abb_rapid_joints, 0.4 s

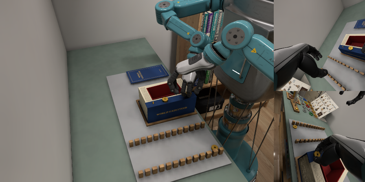R joints 87 16 -100 121 41 -71 76, 367 55 131, -1 1 -100, 78 62 0, 17, tips 14 31 124, 24 62 124, 5 64 124. L joints 82 57 -54 115 76 -83 28, 482 229 311, 0 0 -100, -90 43 0, 46, tips 15 -16 124, 24 -77 125, 7 -77 125. Torso joints 358. Base. Camera 756 698 748, -18 -75 -64, -96 28 -5
T_ROB_R: MoveAbsJ [87.2,16.0,-99.8,120.8,41.4,-70.9,75.9], vmax, fine, tool0;
T_ROB_R: g_MoveTo 16.9;
T_ROB_R: Set_thumb [14.3,31.2,123.5];
T_ROB_R: Set_index [23.8,62.3,124.5];
T_ROB_R: Set_middle [5.4,64.0,124.3];
T_ROB_L: MoveAbsJ [81.8,57.2,-53.5,115.2,76.1,-83.4,28.2], vmax, fine, tool0;
T_ROB_L: g_MoveTo 45.9;
T_ROB_L: Set_thumb [15.0,-16.3,124.5];
T_ROB_L: Set_index [23.8,-77.3,125.1];
T_ROB_L: Set_middle [6.8,-77.1,125.1];
Set_torso [358.4];
Set_base [0.0,0.0,0.0];

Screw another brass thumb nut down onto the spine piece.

T_ROB_R: MoveAbsJ [82.4,3.9,-96.3,115.9,40.3,-101.1,107.0], vmax, fine, tool0;
T_ROB_R: g_MoveTo 2.3;
T_ROB_R: Set_thumb [17.0,48.6,117.7];
T_ROB_R: Set_index [22.5,54.9,122.1];
T_ROB_R: Set_middle [6.0,56.7,121.7];
T_ROB_L: MoveAbsJ [81.9,57.2,-53.5,115.3,76.1,-83.4,28.2], vmax, fine, tool0;
T_ROB_L: g_MoveTo 45.6;
T_ROB_L: Set_thumb [15.0,-16.6,124.4];
T_ROB_L: Set_middle [6.8,-77.1,125.2];
